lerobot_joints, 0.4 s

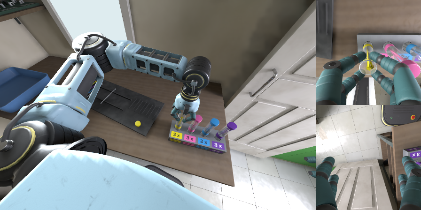R joints 24 125 -18 126 -58 80 110, 327 -386 250, 0 0 -100, 0 100 0, 112, tips 19 -66 131, 19 66 131, -19 66 131, -19 -66 131. L joints 98 29 -93 115 -83 88 7, 374 40 170, 0 0 -100, 19 -98 0, 4, tips 19 9 131, 19 -12 131, -19 -13 131, -19 13 131. Torso joints 655. Base. Head 26 53. Camera 119 31 566, 53 26 -80, 44 -90 0
{"right_j1.pos": 24.1, "right_j2.pos": 125.0, "right_j3.pos": -17.8, "right_j4.pos": 125.8, "right_j5.pos": -58.2, "right_j6.pos": 79.8, "right_j7.pos": 110.1, "right_grip.pos": 100, "right_thumb_x.pos": 18.6, "right_thumb_y.pos": -65.8, "right_thumb_z.pos": 131.2, "right_index_x.pos": 18.6, "right_index_y.pos": 65.7, "right_index_z.pos": 131.2, "right_middle_x.pos": -18.6, "right_middle_y.pos": 65.7, "right_middle_z.pos": 131.2, "right_ring_x.pos": -18.6, "right_ring_y.pos": -65.7, "right_ring_z.pos": 131.2, "left_j1.pos": 98.5, "left_j2.pos": 28.7, "left_j3.pos": -93.0, "left_j4.pos": 114.8, "left_j5.pos": -82.9, "left_j6.pos": 87.6, "left_j7.pos": 6.9, "left_grip.pos": 4, "left_thumb_x.pos": 18.5, "left_thumb_y.pos": 9.1, "left_thumb_z.pos": 131.1, "left_index_x.pos": 18.6, "left_index_y.pos": -11.5, "left_index_z.pos": 130.8, "left_middle_x.pos": -18.6, "left_middle_y.pos": -12.7, "left_middle_z.pos": 131.3, "left_ring_x.pos": -18.6, "left_ring_y.pos": 12.7, "left_ring_z.pos": 131.0, "t1.pos": 654.6, "forward.pos": 0.0, "left.pos": 0.0, "turn_left.pos": 0.0, "pan.pos": 26.0, "tilt.pos": 53.4}

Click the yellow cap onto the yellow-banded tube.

{"right_j1.pos": 24.0, "right_j2.pos": 125.0, "right_j3.pos": -17.7, "right_j4.pos": 125.8, "right_j5.pos": -58.2, "right_j6.pos": 79.9, "right_j7.pos": 110.1, "right_grip.pos": 100, "right_thumb_x.pos": 18.6, "right_thumb_y.pos": -65.8, "right_thumb_z.pos": 131.2, "right_index_x.pos": 18.6, "right_index_y.pos": 65.7, "right_index_z.pos": 131.2, "right_middle_x.pos": -18.6, "right_middle_y.pos": 65.7, "right_middle_z.pos": 131.2, "right_ring_x.pos": -18.6, "right_ring_y.pos": -65.7, "right_ring_z.pos": 131.2, "left_j1.pos": 98.5, "left_j2.pos": 28.7, "left_j3.pos": -93.0, "left_j4.pos": 114.8, "left_j5.pos": -82.9, "left_j6.pos": 87.6, "left_j7.pos": 6.9, "left_grip.pos": 0, "left_thumb_x.pos": 18.5, "left_thumb_y.pos": 4.9, "left_thumb_z.pos": 131.0, "left_index_x.pos": 18.6, "left_index_y.pos": -5.2, "left_index_z.pos": 131.1, "left_middle_x.pos": -18.6, "left_middle_y.pos": -14.2, "left_middle_z.pos": 130.9, "left_ring_x.pos": -18.6, "left_ring_y.pos": 13.9, "left_ring_z.pos": 130.9, "t1.pos": 654.6, "forward.pos": 0.0, "left.pos": -0.2, "turn_left.pos": 0.0, "pan.pos": 26.0, "tilt.pos": 53.4}
